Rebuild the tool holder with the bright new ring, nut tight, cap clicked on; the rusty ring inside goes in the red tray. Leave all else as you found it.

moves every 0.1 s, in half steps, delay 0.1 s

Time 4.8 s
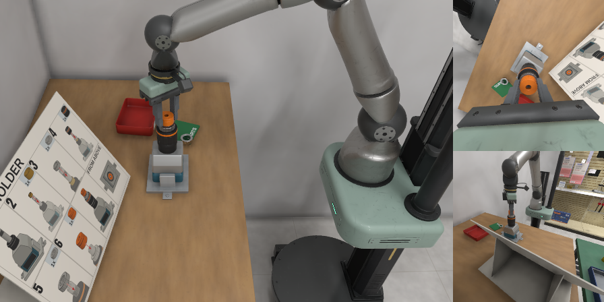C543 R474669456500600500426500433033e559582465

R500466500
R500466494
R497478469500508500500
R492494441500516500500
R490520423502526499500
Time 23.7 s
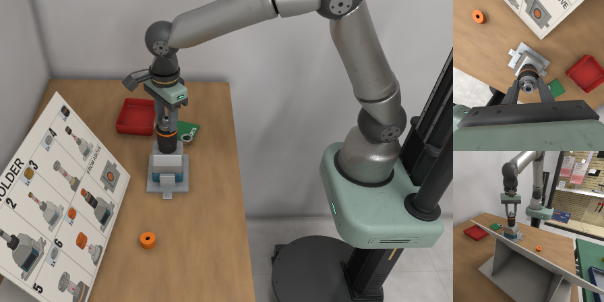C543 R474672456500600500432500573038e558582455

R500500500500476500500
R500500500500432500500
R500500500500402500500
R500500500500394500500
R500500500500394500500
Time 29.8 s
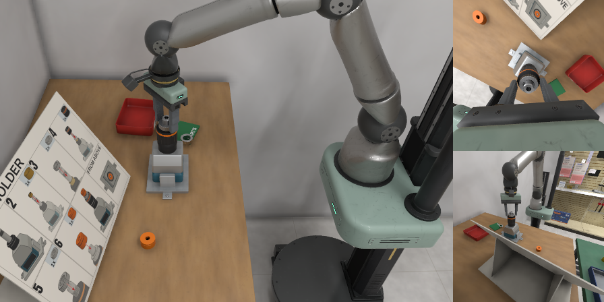C543 R474672456500600500432500574048e558582455

R500500500500500500460
R500500500500500500460
R500500500500500500490
R500500500500474500490
R502500499500432500490
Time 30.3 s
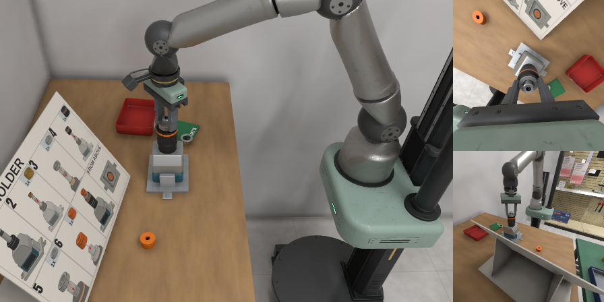C543 R474672456500600500432500574038e558582455

R500500500500404500500
R500500500500394500500
R500500500500392500500
R500500500500392500500
R500498500500392500500
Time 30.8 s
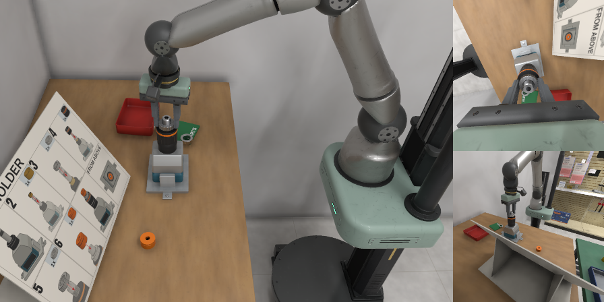C543 R474672456500600500400500498038e558582459

R500498500500394500500
R500498500500394500500e500502528
R500498500500392500500
R500498500497392499500
R500498500499392498500
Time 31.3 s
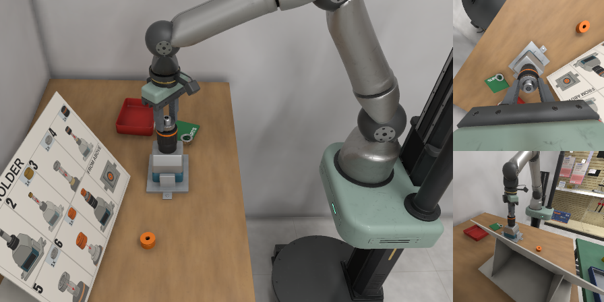C543 R474672456500600501450501413038e558582466

R500498500500394500500
R500496500498394501500
R500496500498392501500
R500496500498392501500
R500496500498394501500
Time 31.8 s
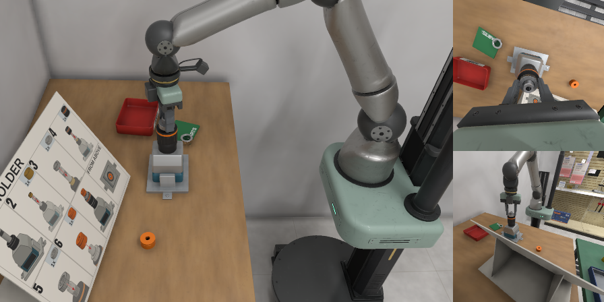C543 R474672456500600501548501412038e558583471

R500496500500394500500
R500496500500392500500
R500496500498392501500e497508531
R500494500500394500500
R500494500500394500500
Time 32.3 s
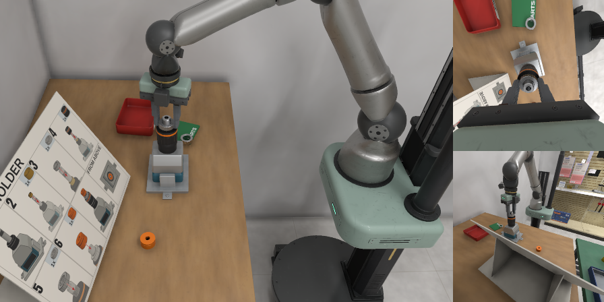C543 R474671456499600500600501495038e557585478

R500494500500404500500
R502494499499424498500
R502502499499452498500
R500502500500480500500
hold
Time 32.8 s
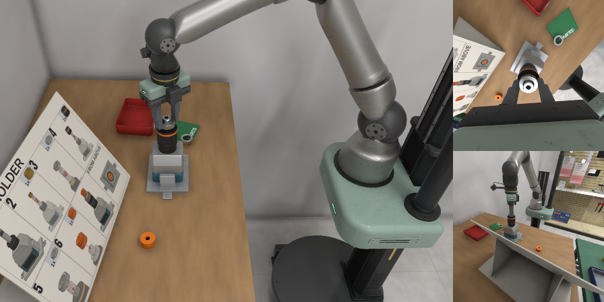C543 R474671456500600500575500567038e556587484

hold
R500466500
R502438493
R505452464
R509492433
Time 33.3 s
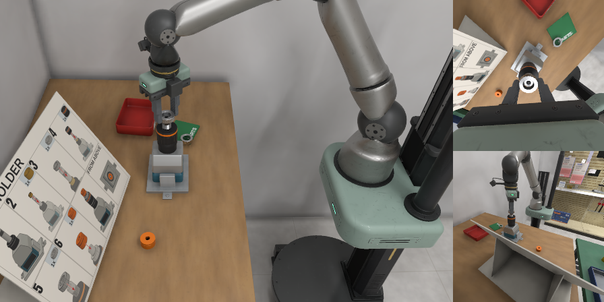C543 R474664455500600500573500568038e558585483

R509528417e481506479
R511552417
R511568423
R510574426
R509578433
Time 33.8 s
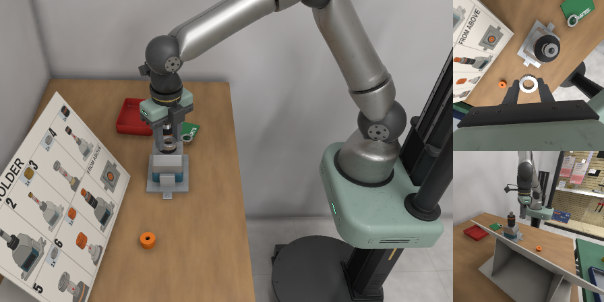C543 R477672435500600500573500568038e553587476

R509584439
R507588446
R506592455
R505592468
R503588480
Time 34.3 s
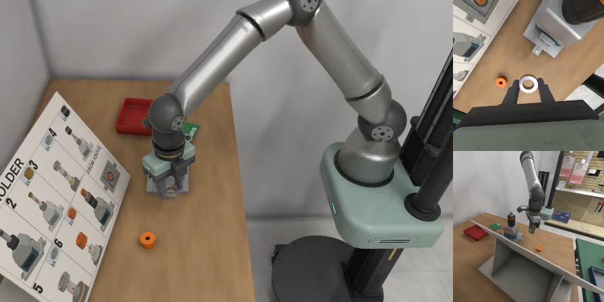C543 R479696419500600500574500568038e542595469

R501574491
R501556497
R502534499
R500520500
hold
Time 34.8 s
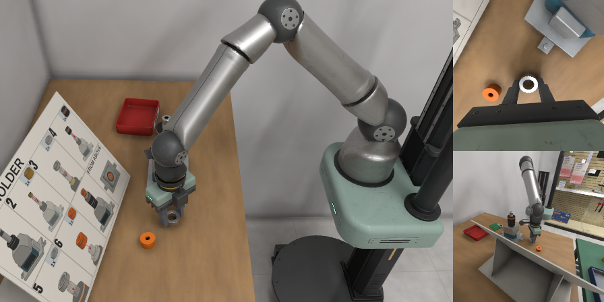C543 R480714416500600500574500568038e534603465

R500502500500500500518
hold
hold
hold
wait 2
R500480500
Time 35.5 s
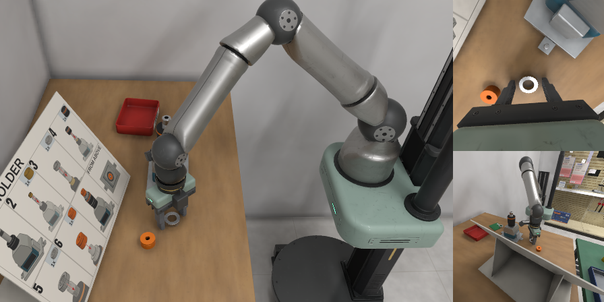C543 R480715416500600500574500568056e534603465

R499456503500500500514
R499430509
R498412518
R496404529
R492406541
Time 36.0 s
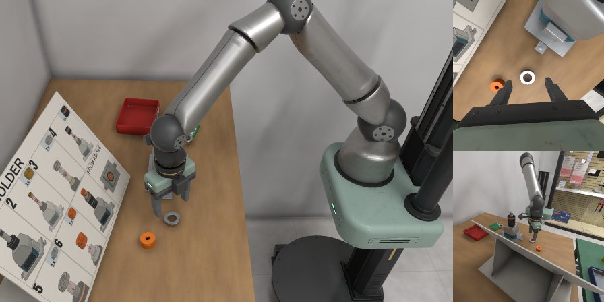C543 R479701418500600500573500568070e540597468

R492410552e538470533
R492416559
R491420566
R492424569
R490430574
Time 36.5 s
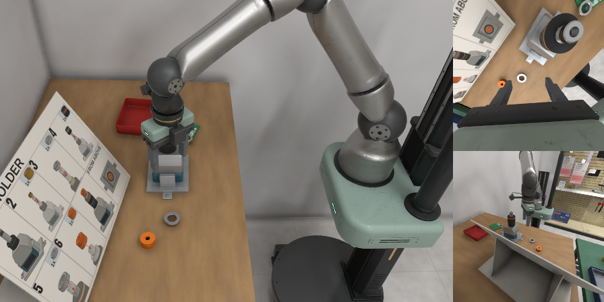C543 R477676432500600500574500568070e551588476

R487440580
R488462582
R491492578
R492532548
R497560516
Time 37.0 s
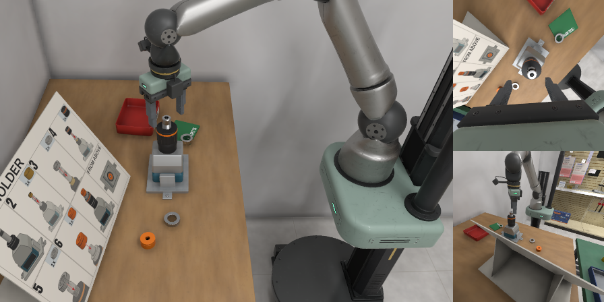C543 R474664454500600500573500568070e557585483

R500560500
R499546498
R499532498
R500520500
R501508502
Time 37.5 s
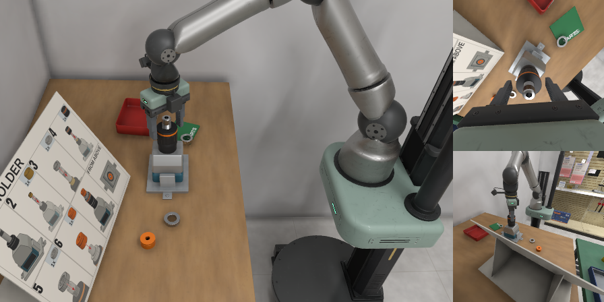C543 R473677455500600500574500568070e554588484

hold
R500500500
R502500499500500500460
R500500500500500500460
R500500500500500500460
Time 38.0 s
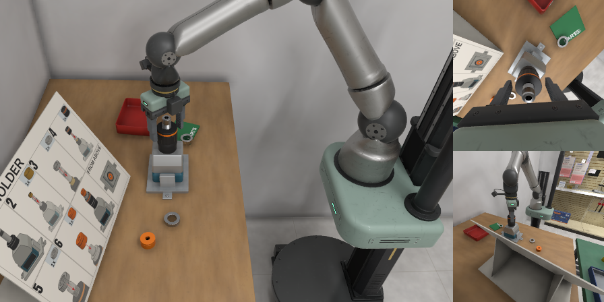C543 R474678456500600500574500568058e553589485

R500500500500500500490
R500500500500500500490
R500500500500500500490
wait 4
R500484500
R500466500
R500446500
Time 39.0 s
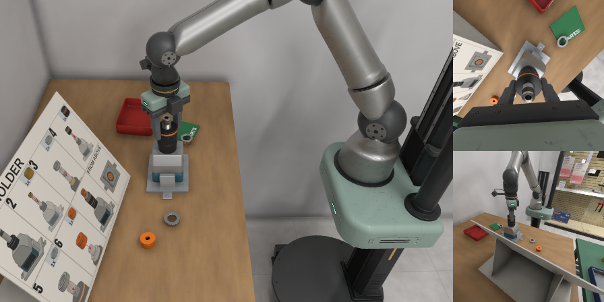C543 R474677456500600500574500568050e554588484

R500434500
R500428500
R502430495
R521450477
R543476456
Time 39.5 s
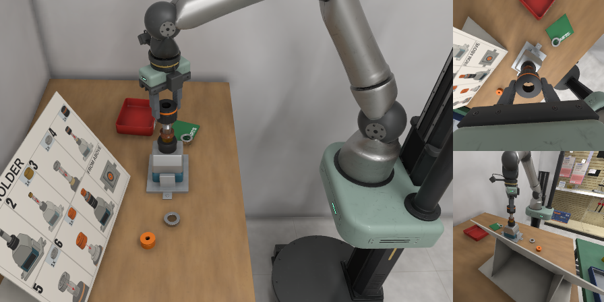C543 R474660455500600500574500568050e559584482

R556518444e533480485
R556554440
R554574445
R552580446
R548584452
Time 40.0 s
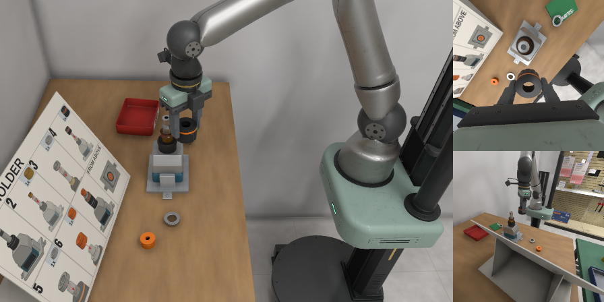C543 R488667441500600500574500568050e566580478

R544588453
R541592457
R539594462
R530594472
R520590480
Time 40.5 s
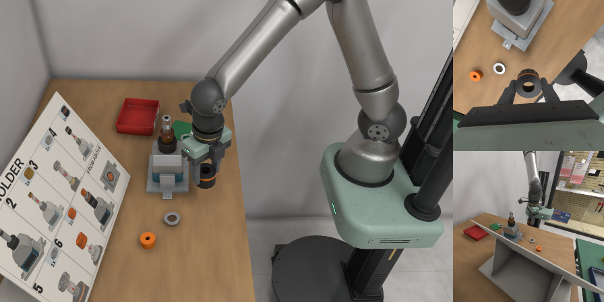C543 R500692429500600500574500568050e560582474

R511576489
R503556497
R500536500
R500520500
hold
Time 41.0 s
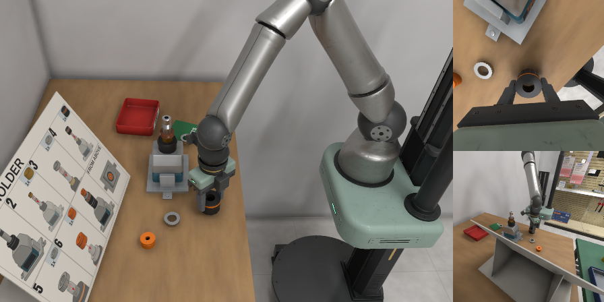C543 R503710426500600500574500568050e550588471

R498500501500500500517
R498500501
hold
hold
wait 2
R500480500
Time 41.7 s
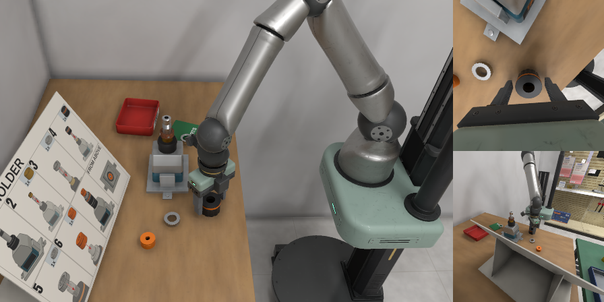C543 R503711426500600500574500568067e549589471

R498458501500500500486
R492434507
R483418517
R474414527
R466416534
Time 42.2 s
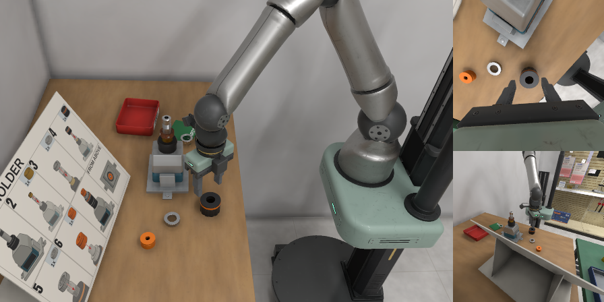C543 R500695429500600500574500568053e557584473

R460420541
R458424546
R452430548
R449432552
R448436554
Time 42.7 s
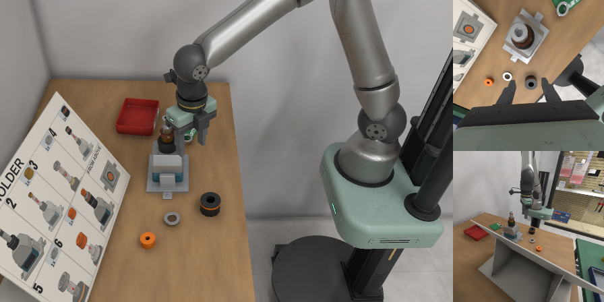C543 R488674441500600500574500568053e563581477

R446444555
R445464557
R450492553
R467532532
R488562509e477520517
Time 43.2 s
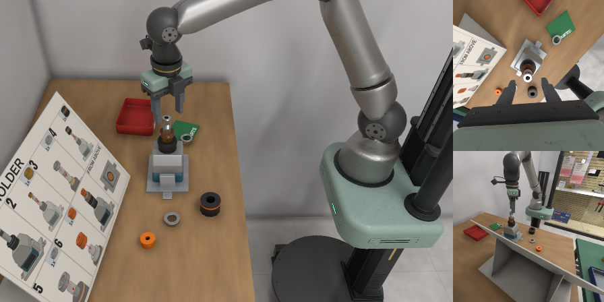C543 R474665455500600500574500568053e558585482

R499562498
R500548500
R502534499
R502520499
R500510500
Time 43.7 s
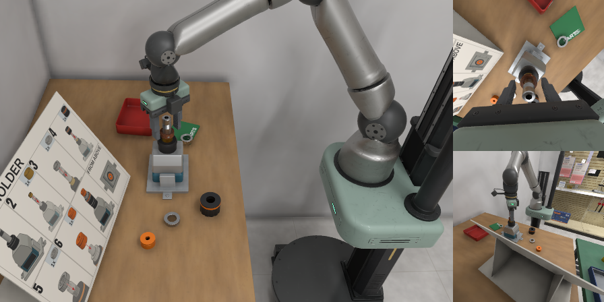C543 R474678456500600500574500568053e553589485

hold
hold
R501498502500500500460
R500500500500500500460
R500500500500500500463
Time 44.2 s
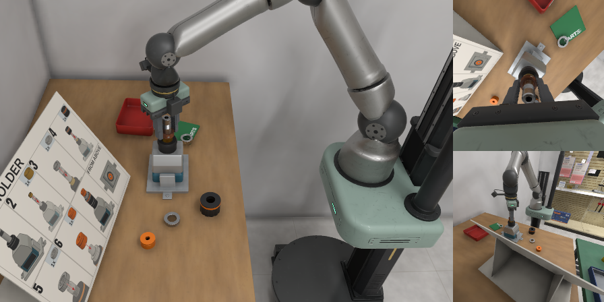C543 R474679456500600500574500568034e553589485

hold
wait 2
R500476500
R500448500
R502424499
R498418505
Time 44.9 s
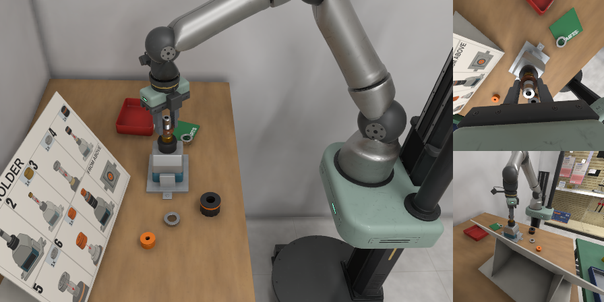C543 R474673456500600500574500568034e555588484

R481446535
R465484571
R457522589
R457542589
R456556587
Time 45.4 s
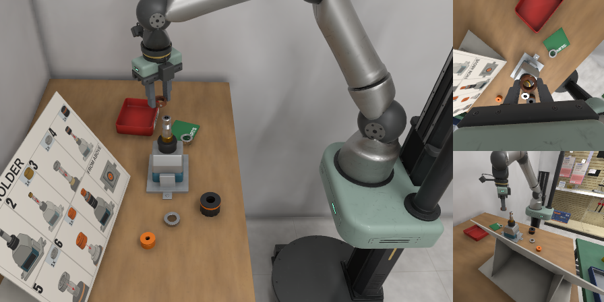C543 R467664468500600500574500568034e554589488

R458560587
R460562586
R461564583
R462568579
R463572576
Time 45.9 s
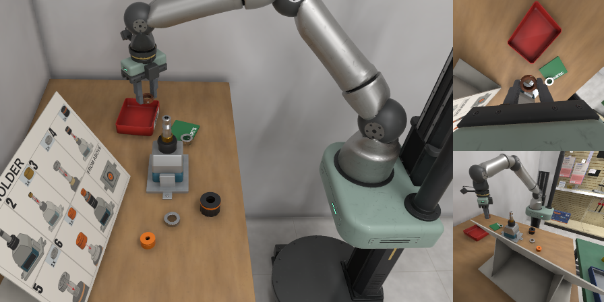C543 R455680492501600500574500568034e543603498

R466576573
R467576566
R475564548
R485546529
R493522515501500502500e496522512
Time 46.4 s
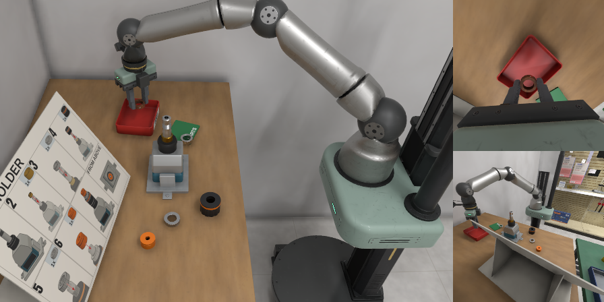C543 R446700510501600500574500568034e534621504

R498508505
hold
hold
hold
hold
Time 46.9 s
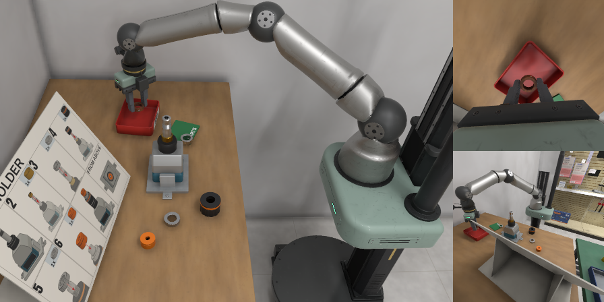C543 R445703512500600500574500568034e533624505

R499516496
R497534497
R497546497
R499544498
R502530499
